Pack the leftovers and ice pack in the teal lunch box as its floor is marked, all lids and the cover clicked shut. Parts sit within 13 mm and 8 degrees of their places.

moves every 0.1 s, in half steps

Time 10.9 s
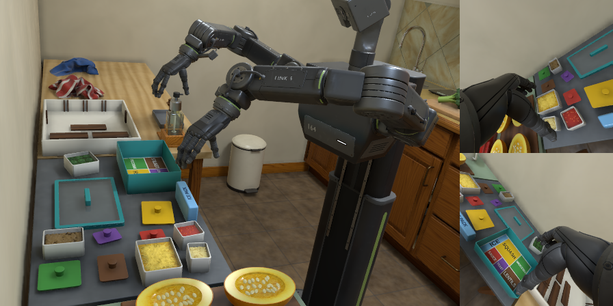C523 R469596567500600500419500441081t513490603i518589604m503590605r489590602l476588586e520564649 L496604472500600500581500559080t513510603i518411604m503410605r489410602l476412586e581549449

R504498500 L504498500
R504494500 L504494500
R504482500e499486498 L503482501e498486501
R503464501e499468498 L502464499e498470501
R503446501e499454498 L502446499e498454501
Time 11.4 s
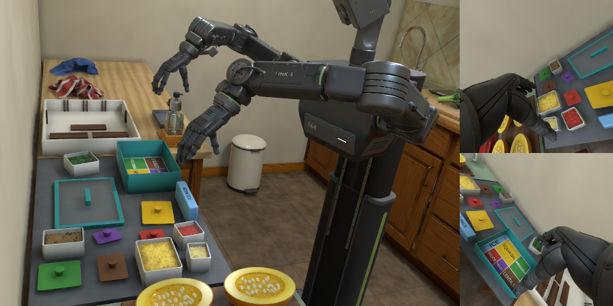C523 R468593567500600500419500441081t513490603i518589604m503590605r489590602l476588586e520562649 L496601472500600500581500559080t513510603i518411604m503410605r489410602l476412586e581547449

R504436503e497448499 L504438500e498446501
R505436502e497444499 L504436500e498442501
R504438500e497442499 L504438500e498440501
R504438500e499440498 L504438498e498440501
R503440501e499442498 L504440498e498442501
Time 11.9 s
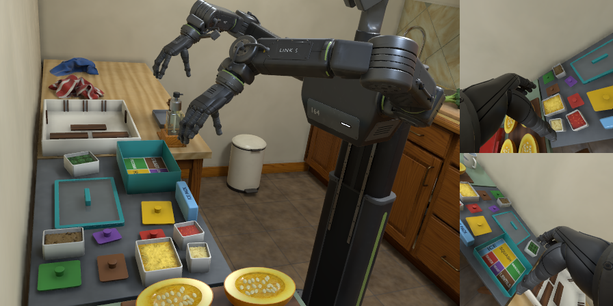C523 R469581567500600500419500441081t513490603i518589604m503590605r489590602l476588586e519551648 L496588472500600500581500559080t513510603i518411604m503410605r489410602l476412586e582535449

R503442501e499444498 L503442501e498444501
R503446501e500446500 L503446501e498446501
R504454500e500448500 L503454501e496452500
R504470500e500462500 Le497464499
hold
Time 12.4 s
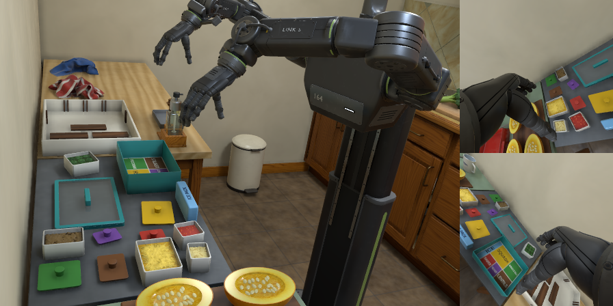C523 R469572567500600500419500441081t513490603i518589604m503590605r489590602l476588586e519540649 L496580472500600500581500559080t513510603i518411604m503410605r489410602l476412586e581525449

hold
hold
hold
L504496500 B501501501
B507506505
B516514512
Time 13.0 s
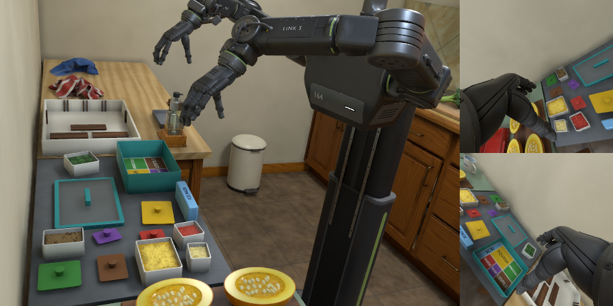C523 R468572566500600500419500441081t513490603i518589604m503590605r489590602l476588586e519539647 L496579471500600500581500559080t513510603i518411604m503410605r489410602l476412586e582524448

R503498494 B525524520
B532532527
B539538532
B544542535
B547545537
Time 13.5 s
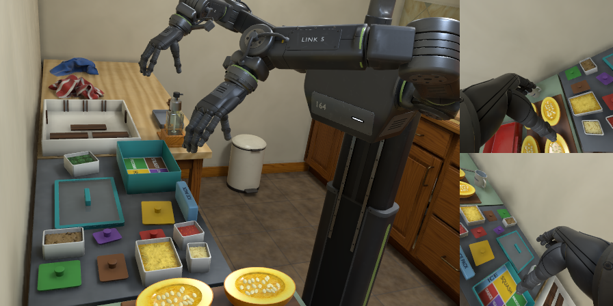C523 R464572527500600500426500433081t513490603i518589604m503590605r489590602l476588586e506539613 L501580435500600500574500567080t513510603i518411604m503410605r489410602l476412586e589524421

B547546539
B546546538
B543543536
B539538532
B533531527
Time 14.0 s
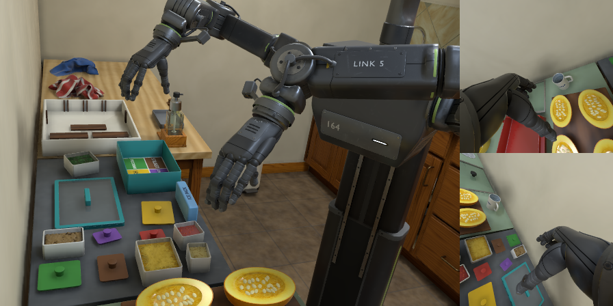C523 R465571474500600500435500424081t513490603i518589604m503590605r489590602l476588586e496539567 L514580388500600501565500576080t513510603i518411604m503410605r489410602l476412586e603524387

B526524520
B517516513
B507507506
hold
hold
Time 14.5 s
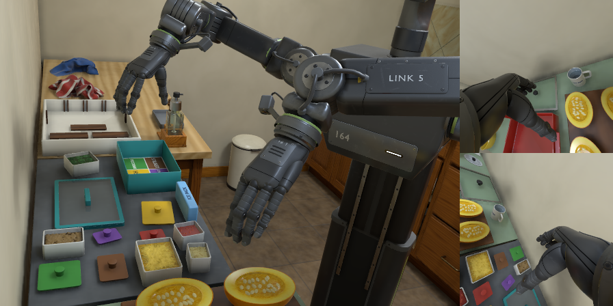C523 R467571458500600500438500421081t513490603i518589604m503590605r489590602l476588586e494539551 L520579374500600500561500579080t513510603i518411604m503410605r489410602l476412586e608524377

hold
hold
hold
hold
hold
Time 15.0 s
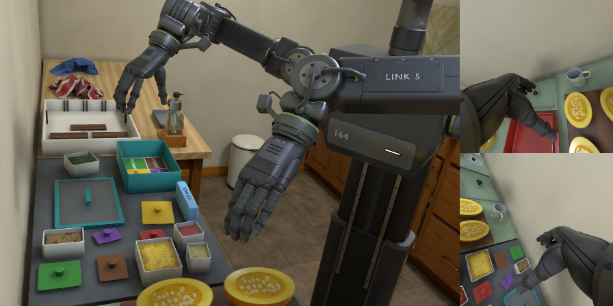C523 R467572459500600500438500421081t513490603i518589604m503590605r489590602l476588586e493539551 L519580375500600500561500579080t513510603i518411604m503410605r489410602l476412586e608524377

hold
R503498505
hold
hold
hold
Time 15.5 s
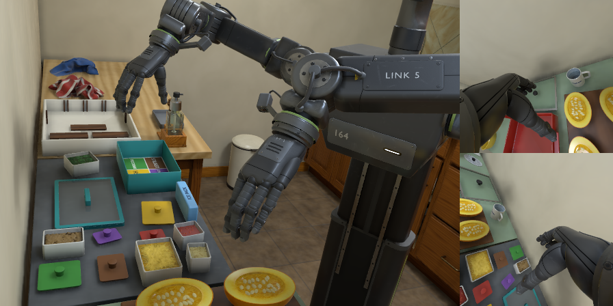C523 R467572459500600500438500421081t513490603i518589604m503590605r489590602l476588586e493539551 L519579375500600500561500579080t513510603i518411604m503410605r489410602l476412586e608524377

hold
hold
Rr500495501l500499500
Ri501500500m501500500r500472498l501485506
Ri502500500m502500500r501448478l504459500
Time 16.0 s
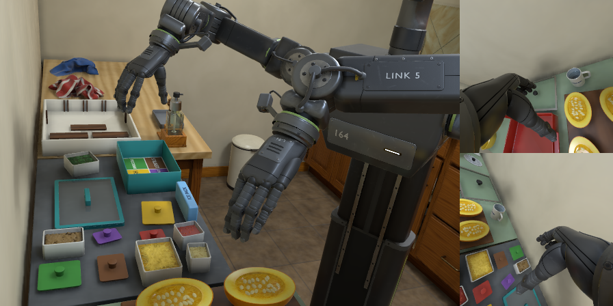C523 R467571459500600500438500421081t513490603i518589604m503590605r489581603l477584587e493539551 L519579375500600500561500579080t513510603i518411604m503410605r489410602l476412586e608524377

Rr502453460l506447479
Rr501474458l504462462
Rr501493476l501485465
Rl501499483
Rr500500496l501500495
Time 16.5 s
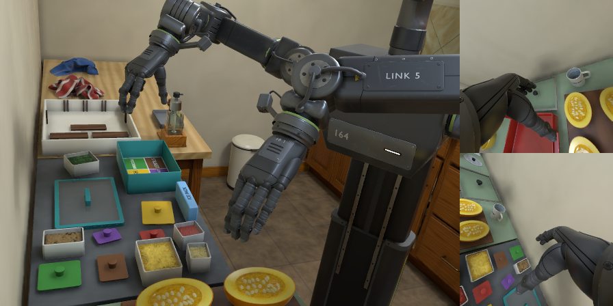C523 R467571459500600500438500421081t513489603i520589604m505590605r492533559l482532553e493539551 L519579375500600500561500579080t513510603i518411604m503410605r489410602l476412586e608524377

Rl501501497
R508502498497502495500r500500498l500500498
R517506493492508486500r500500499e499500498
R526510486484514475500e500502500
R539514479477522462500e501502502
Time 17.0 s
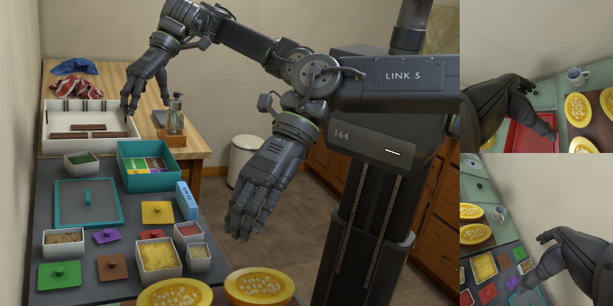C523 R468572458506600497436501423081t513489603i520589604m505590605r492534556l482532550e493539551 L519579375500600500561500579080t513510603i518411604m503410605r489410602l476412586e608524377

R550516470470532446500e501504502
R560518465466542430500e501504502
R566514459462552414500
R568508453460562399500
R565500453459574383500
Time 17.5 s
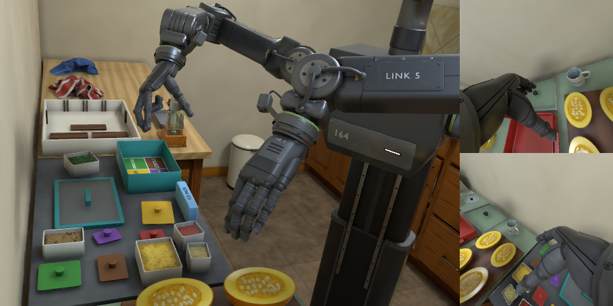C523 R481575449546582466421521442081t513489603i520589604m505590605r492534556l482532550e494540552 L519579375500600500561500579080t513510603i518411604m503410605r489410602l476412586e608524377

R556494453462584368500
R542488456465594353500e505510509
R520486462469604337500e504514507
R497490470473610323500e505516509
R473500480478614311500e505514509
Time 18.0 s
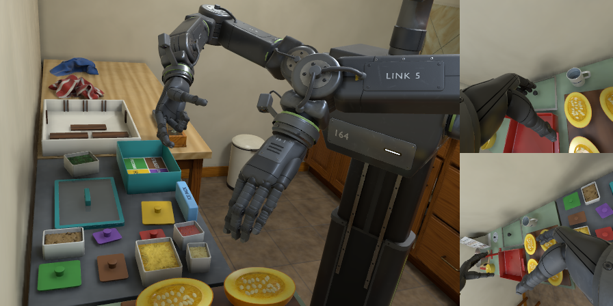C523 R488571439553508416451584476081t513489603i520589604m505590605r492534556l482532550e495541554 L519579375500600500561500579080t513510603i518411604m503410605r489410602l476412586e608524377

R453516494482618305500e506514511
R437536510483620299500e507514512
R430560527483622295500e508512514
R429584546480624294500e509516513
R436604562479628299500e509514511
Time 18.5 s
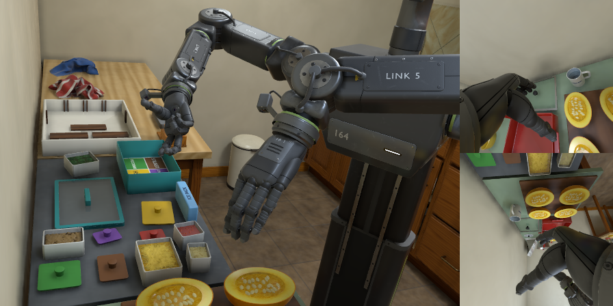C523 R473578440455485412556572459081t513489603i520589604m505590605r492534556l482532550e497544557 L519579375500600500561500579080t513510603i518411604m503410605r489410602l476412586e608524377

R451620577477628305500e509512513
R469630588474630316500
R485632597474630329500
R502628599474630345500
R518622600477626362500
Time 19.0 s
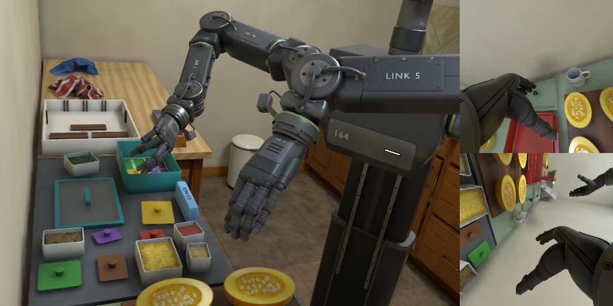C523 R464605459428563471528488405081t513489603i520589604m505590605r492534556l482532550e499546560 L519579375500600500561500579080t513510603i518411604m503410605r489410602l476412586e608524377

R530612596479622379500
R538598589483614395500
R540584581489604413500e505514504
R540570572493592429500e505514504
R538556561495578446500e504510507
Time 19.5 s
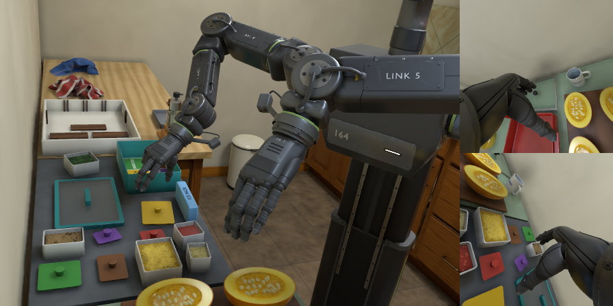C523 R472626477479598498443486419081t513489603i520589604m505590605r492534556l482532550e500548561 L519579375500600500561500579080t513510603i518411604m503410605r489410602l476412586e608524377

R533542548497562458500e503508505
R526528534500544470500
R518516520499528482500
R510506510
hold
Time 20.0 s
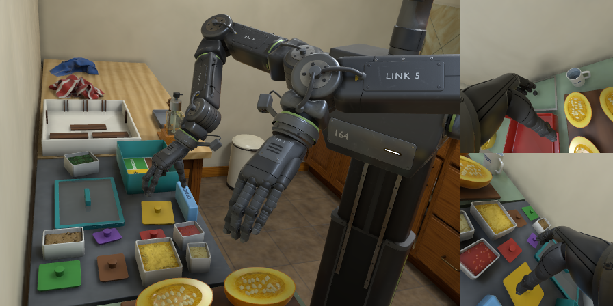C523 R477633484500600500419500441081t513489603i520589604m505590605r492534556l482532550e501549562 L519579375500600500561500579080t513510603i518411604m503410605r489410602l476412586e608524377

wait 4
R504498500
R504496500
hold
hold
hold
R513502523501506502500t500502500i500496501m500498500 L535498492
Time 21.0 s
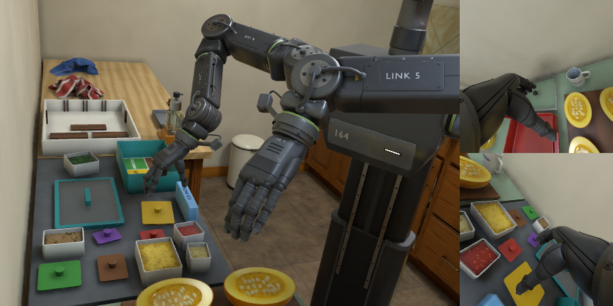C523 R478632484500600500419500442081t513489603i520589604m505590605r492534556l482532550e501549562 L519579375500600500561500579080t513510603i518411604m503410605r489410602l476412586e608524377

R523508547501514502500t500507501i500490501m500493500 L567498484
R536514574500524500500t500509501i500493501m500488500 L602498474
R545516587500528500500t500508501i500495500m500489500 L622498469e613496472
R547520598500530500500t500506500i500496500m500495500 L619498471
R546524596502530499500t500504500m500497500 L599500477
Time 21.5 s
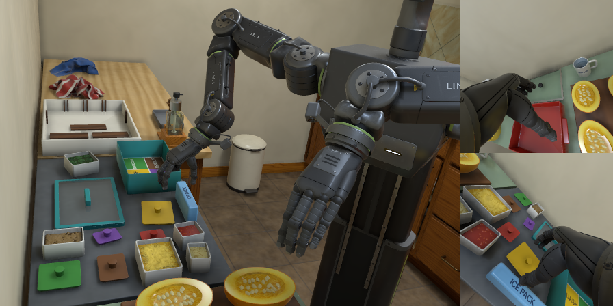C523 R485636499500600500410500456065t513500604i520578605m505577605r492534556l482532550e508545568 L539579370499600500561500579080t513510603i518411604m503410605r489410602l476412586e625523372

R536528583502526499500t500509501i500496501m500495500r500500499l500501499 L563500486
R528528562502520499500t500501500i500499500m500499500l500501500 L532500492
R517520539
R509512520500506500500
Rt500499500
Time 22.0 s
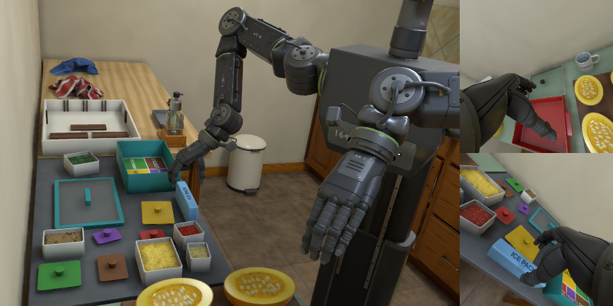C523 R489640509500600500406500466061t513502604i520576606m505576605r492534555l482533550e513543571 L544579368500600500561500579080t513510603i518411604m503410605r489410602l476412586e633524371

L505498502
R504498500
hold
hold
hold
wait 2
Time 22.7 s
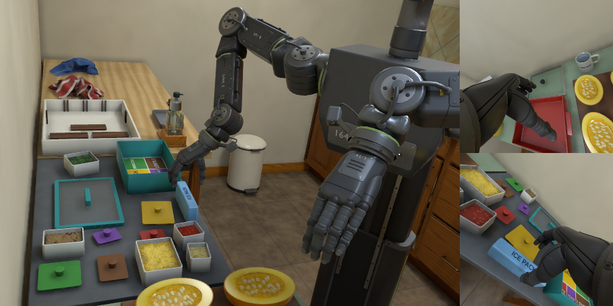C523 R489640509500600500406500466061t513503605i520576606m505576605r492534555l482533550e513543571 L544579368500600500561500579080t513510603i518411604m503410605r489410602l476412586e633524371

L504498500
L507498501
hold
hold
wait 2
R501518502501502502500t500504500i500496500m500495500
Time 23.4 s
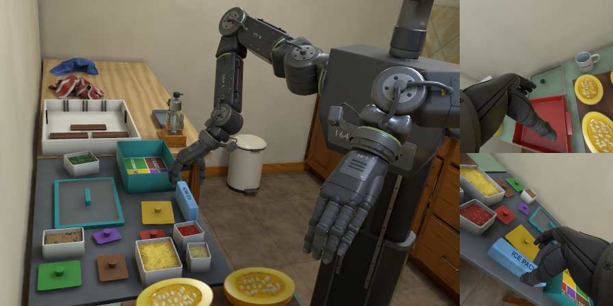C523 R489640509500600500406500466061t513503605i520576606m505576605r492534555l482533550e513543571 L545579368500600500561500579080t513510603i518411604m503410605r489410602l476412586e633524371

R501538502
R500550500t500504500i500496500m500495500
R500548500t500504500i500496500m500495500
R502536499t500504500i500496500m500495500
R503524501t500504500i500496500m500495500e472512479
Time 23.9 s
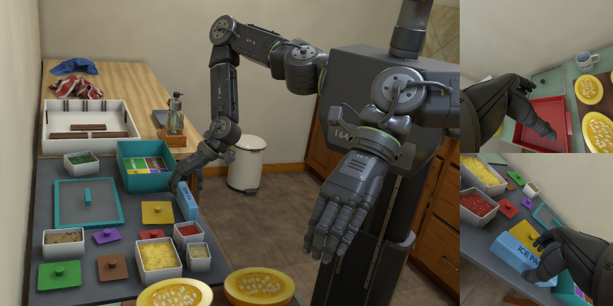C523 R488649509500600500406500467047t513509605i520570605m505568605r492534555l482533550e508549568 L544579368500600500561500579080t513510603i518411604m503410605r489410602l476412586e633524371

Rt500504500i500495500m500495500
Rt500504500i500495500m500495500
Rt500504500i500495500m500495500
R503500501t500504500i500495500m500495500
Rt500504500i500495500m500495500
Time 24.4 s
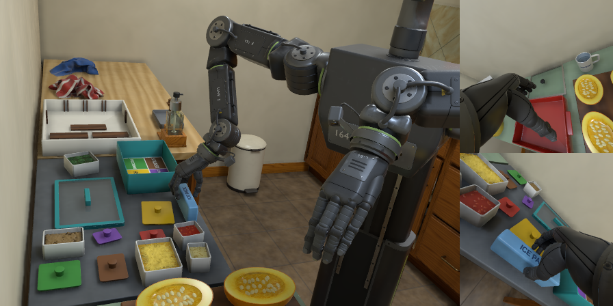C523 R489650509499600501406500467034t513514605i520562606m505560605r492534555l482533550e505549566 L545579368500600500561500579080t513510603i518411604m503410605r489410602l476412586e633524371

Rt500505500i500494500m500495500
Rt500505500i500494500m500495500
Rt500505500i500494500m500495500
Rt500505500i500494500m500499500
Rt500503499i500498499m500498499
Rt501512497i500495498m500495497r500500499l500500499
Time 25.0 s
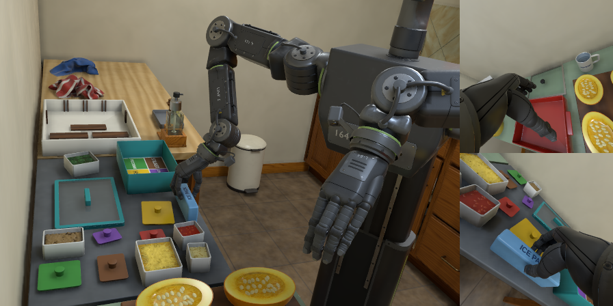C523 R489650509499600501406500467025t513518605i520556606m505556606r492534555l482533550e505549566 L545579368500600500561500579080t513510603i518411604m503410605r489410602l476412586e633524371

Rt501519494i499492497m500491496r500500497l500500498
Rt502522493i499490497m500489496l501500498
R503486501i498489497l501500498
R503456501500502500500m499489496r500500498l501501498
R503436501r500500498
R503444501r500500498l500500498
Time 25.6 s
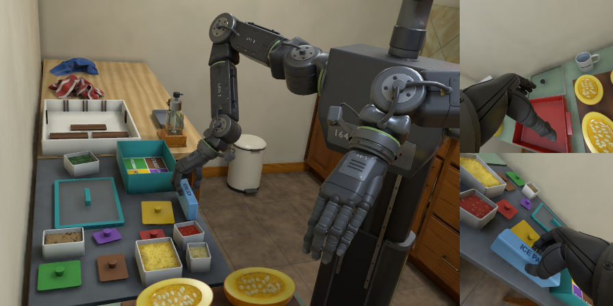C523 R488646509500600501405500468023t513520604i519556605m505555605r492534551l482534547e508546568 L544579368500600500561500579080t513510603i518411604m503410605r489410602l476412586e633524371

R503466501
R503486501r500500498l500500498
hold
hold
Rr500501499l500501498
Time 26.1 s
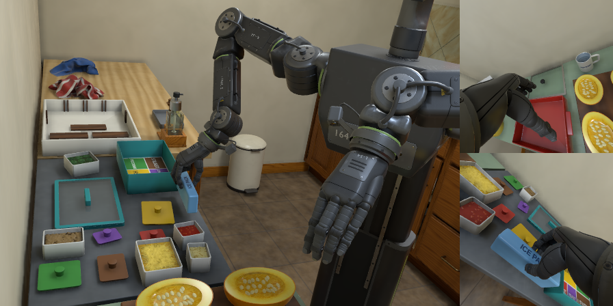C523 R488642509500600501405500468023t513520604i519556605m505555605r492534549l482534545e511544569 L544579368500600500561500579080t513510603i518411604m503410605r489410602l476412586e633524371

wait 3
R503498501r500501499
hold
hold
L503498501
R504500500 L503492501
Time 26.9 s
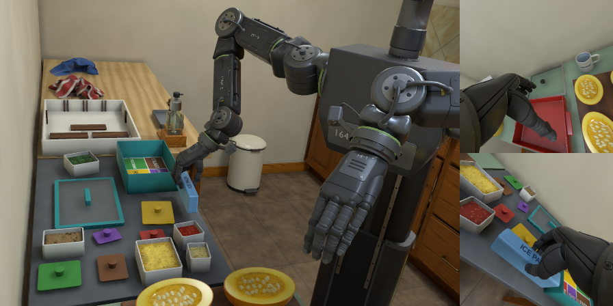C523 R488642509500600501405500468023t513520604i519556605m505555605r492535547l482535543e511544569 L544579368500600500561500579080t513510603i518411604m503410605r489410602l476412586e633524371

Re490498494 L503484501e498484501
Re483494489 L504474500e498474501
R503498501e473488485 L504466500e500464500
Re469486481 L504458500e499458498
Re466484475 L503452501e499452498
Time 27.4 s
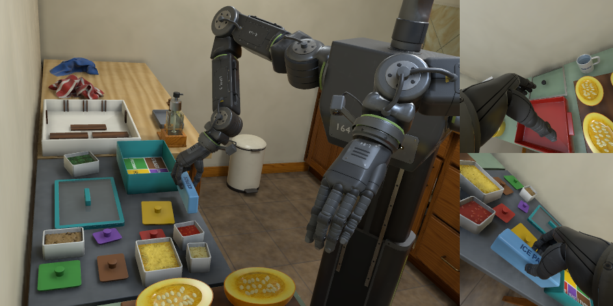C523 R489642510500600501405500468023t513520604i519556605m505555605r492535547l482535543e508542567 L544574368500600500561500579080t513510603i518411604m503410605r489410602l476412586e633519371

Rt501520494r499501499e462482473 L503448501e497448499
Re462480468 L503448501e498448501
Re464480467 L504448500e500450500
R503496501e467482468 L504452500e500452500
Re470484471 L504456500e500458500
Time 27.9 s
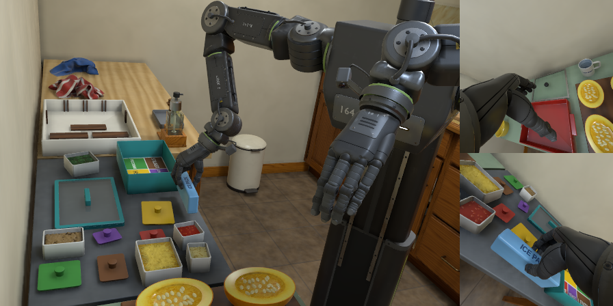C523 R489642509500600500405500468023t513520604i519555605m505555605r491536547l482535543e500539562 L544564368500600500561500579080t513510603i518411604m503410605r489410602l476412586e633509371

Re477486474 L504466500e497466499
L503474501e497476499
hold
hold
L505496502
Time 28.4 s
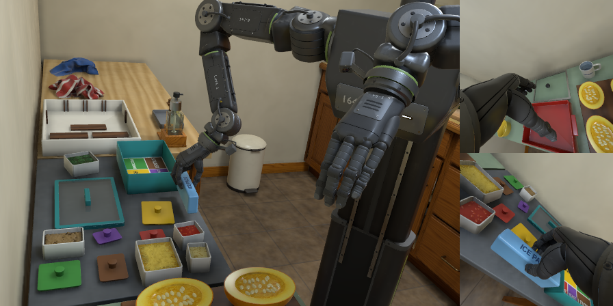C523 R488642510500600501405500468023t513520604i519555605m505555605r491536547l482535543e497537558 L544559368500600500561500579080t513510603i518411604m503410605r489410602l476412586e633504371

hold
hold
hold
hold
R495460507500512500500e518474520 Le500500500
R488428516500524500500e535448535
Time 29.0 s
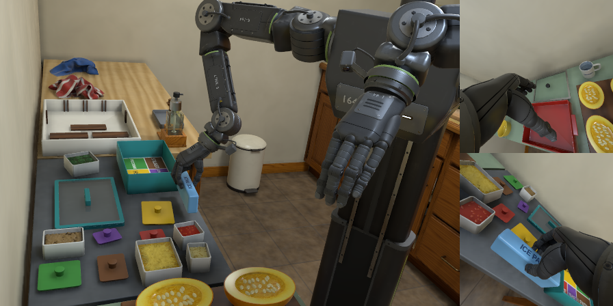C523 R488641510500600501405500469023t513520604i519555605m505555605r491536547l482535543e497536559 L544559368500600500561500579080t513510603i518411604m503410605r489410602l476412586e633504371

R480420525500536500500e542444539
R476436531500544500500e534458529
R474464532500546500500
R472480532501548502500
R470492533501548502500
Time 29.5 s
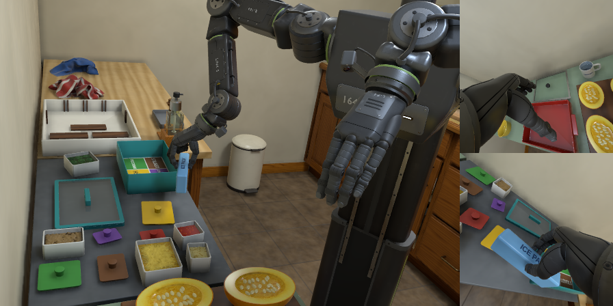C523 R483630515500600501400500497023t513520604i519555605m505555605r491536547l482535543e504528564 L545559368500600500561500579080t513510603i518411604m503410605r489410602l476412586e633504371

R470496533501550502500t500520494
R471498534498550501500
R473496533498548501500
R473496533501548502500
R473496533501548502500
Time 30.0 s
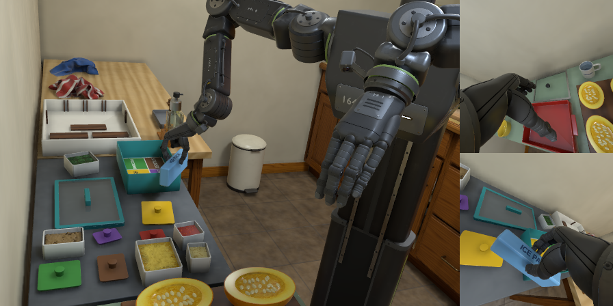C523 R477630522500600500405500530023t512520604i519555605m505555605r491536547l482535543e503529564 L545559368500600500561500579080t513510603i518411604m503410605r489410602l476412586e633504371

R471498534501548502500
R471498534500548500500
R470496533500550500500
R470496533500550500500
R473496533501550502500
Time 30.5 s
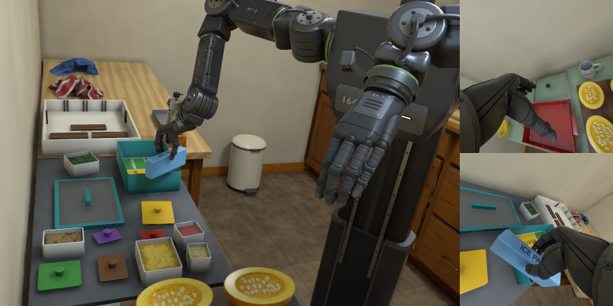C523 R470630529500600500420500560023t512520604i519555605m505555605r491536547l482535543e502530563 L544559368500600500561500579080t513510603i518411604m503410605r489410602l476412586e633504371

R473496533501548502500
R473496533501548502500
R472496532500548500500
R472496532500548500500
R472496532500546500500
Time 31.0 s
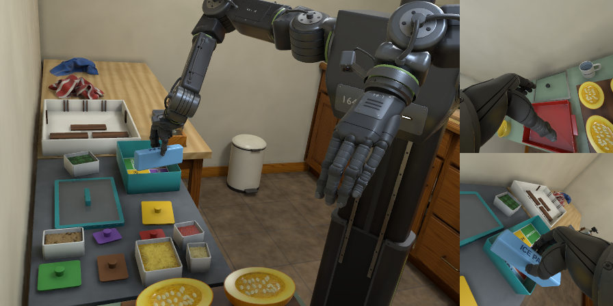C523 R464630535500600500445500583023t512520604i519555605m505555605r491536547l482535543e501532562 L544559368500600500561500579080t513510603i518411604m503410605r489410602l476412586e633504371

R475496530501542502500
R480496525501534502500
R488496516501522502500
R495496507500512500500
hold
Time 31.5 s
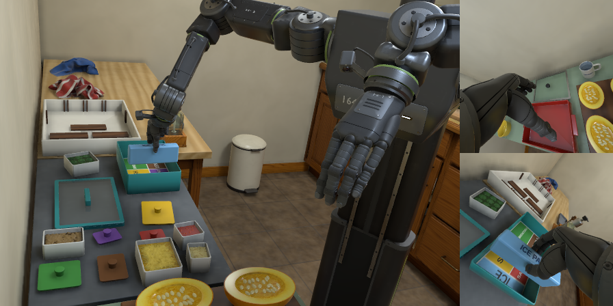C523 R460630540500600501464499593023t512520604i519555605m505555605r491536547l482535543e499533561 L544559368500600500561500579080t513510603i518411604m503410605r489410602l476412586e633504371

Rt502521494
hold
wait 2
R503502501501500502500
R503510501502500504500
R503522501
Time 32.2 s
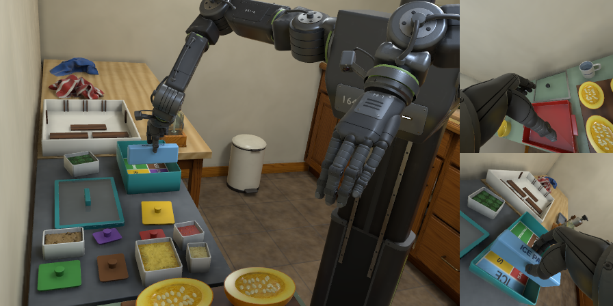C523 R460631540499600501465499594023t512520604i519555605m505555605r491536547l482535543e499533560 L545559368500600500561500579080t513510603i518411604m503410605r489410602l476412586e633504371

R503532501
R504546500
R503558501
R504562500
R503560501
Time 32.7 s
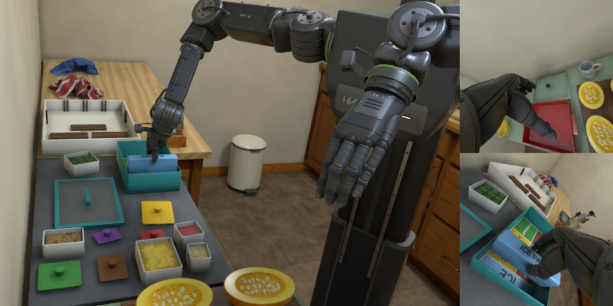C523 R460640540499600501465498594023t512520604i519555605m505555605r491536547l482535543e494537555 L544559368500600500561500579080t513510603i518411604m503410605r489410602l476412586e633504371

R503548501
R503538501
R504524500
R504514500
R504506500
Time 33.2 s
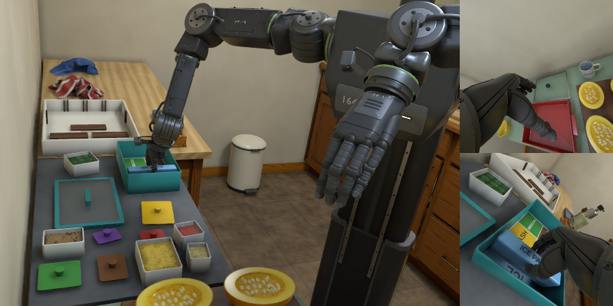C523 R460649540499600501465498594023t512520604i519555605m505555605r491536547l482535543e491541550 L544559368500600500561500579080t513510603i518411604m503410605r489410602l476412586e633504371

R503502501t503521494
hold
hold
hold
hold
hold
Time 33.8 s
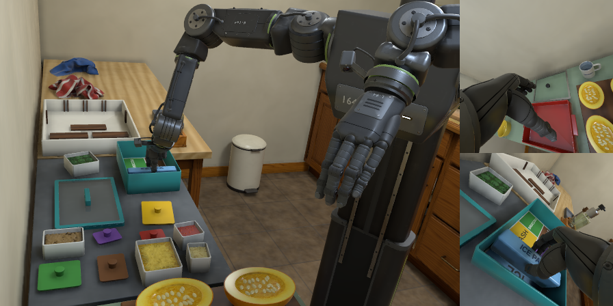C523 R460649540499600501465498594023t513520604i519555605m505555605r491536547l482535543e490542549 L544559368500600500561500579080t513510603i518411604m503410605r489410602l476412586e633504371

R502496499
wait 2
R502498499t501511497i500494498m500495498
R503500501t499500500i500499500m500499500
Rt500499500i500501500m500501500
Rt500499500i499502500m500502500
Rt500499500i500502500m500502500
Rt500498500i500503500m500503500
Rt500492500i500509500m500509500r500499503l500499503
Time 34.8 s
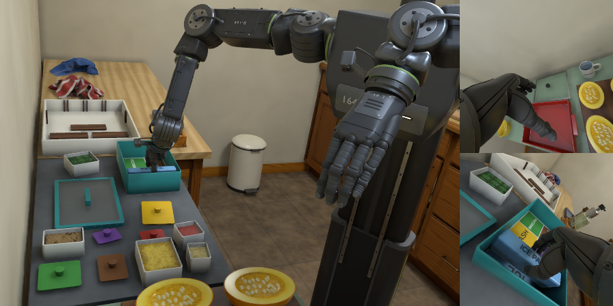C523 R460649540499600501465498594029t513517605i519558606m505558605r491536547l482535543e490542549 L545559368500600500561500579080t513510603i518411604m503410605r489410602l476412586e633504371

Rt500493500i500509500m500509500
Rt500496500r500498506l501499505
Rr500500503
R504492498t500499500i501502500m500502500r500500503l500500502
R505466493500496500500l500500501
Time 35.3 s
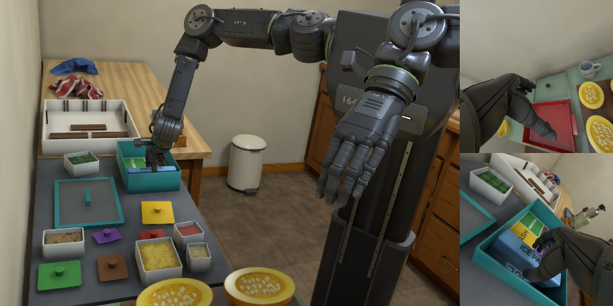C523 R460649540499600501465498594044t513511605i519567606m505567606r491535552l482534548e490542549 L545559368500600500561500579080t513510603i518411604m503410605r489410602l476412586e633504371

R507440484500488500500r500500502l500500501
R511430471500476500500
R515438457500464500500l500500501
R518458449500456500500
R519476444500452500500r500499501
